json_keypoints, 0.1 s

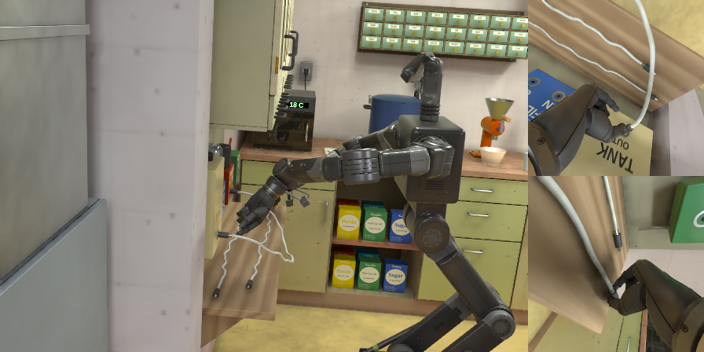R 527 -468 17, -1 -68 -73, 100 -2 0, 5, tips 15 33 124, 16 60 126, 7 45 62, -10 43 56, -22 42 51. L 586 307 176, 59 71 -38, -21 59 78, 15, tips 15 -26 124, 15 -68 126, 7 -44 74, -10 -41 66, -21 -39 59. Base. Camera 457 2012 794, 4 -97 -25, -100 -6 6
{"right": {"points": [528.7, -386.8, 105.2, 514.8, -468.1, 17.1, 539.6, -468.6, 17.1], "thumb": [15.1, 32.5, 124.2], "index": [15.5, 59.8, 125.6], "middle": [6.8, 44.8, 62.5], "ring": [-10.5, 43.3, 55.5], "little": [-22.1, 42.2, 50.8]}, "left": {"points": [515.7, 221.6, 221.8, 582.9, 317.4, 190.0, 590.1, 297.0, 162.8], "thumb": [14.9, -26.0, 124.0], "index": [15.3, -67.9, 125.6], "middle": [6.5, -43.7, 74.2], "ring": [-10.2, -40.5, 66.2], "little": [-21.2, -38.9, 59.3]}, "base": [0.0, 0.0, 0.000]}

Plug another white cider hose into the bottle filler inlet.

{"right": {"points": [528.7, -386.7, 105.7, 517.3, -468.0, 17.6, 537.3, -468.4, 17.7], "thumb": [16.0, 47.7, 119.2], "index": [17.5, 45.5, 120.5], "middle": [6.8, 44.8, 62.4], "ring": [-10.7, 43.6, 55.3], "little": [-21.7, 42.1, 50.8]}, "left": {"points": [511.5, 240.5, 223.6, 588.0, 329.6, 194.2, 590.6, 312.7, 167.2], "thumb": [14.9, -27.0, 125.0], "index": [15.3, -65.9, 125.6], "middle": [5.7, -43.8, 74.5], "ring": [-10.2, -39.5, 66.2], "little": [-21.5, -38.8, 59.3]}, "base": [0.1, 0.0, 0.000]}
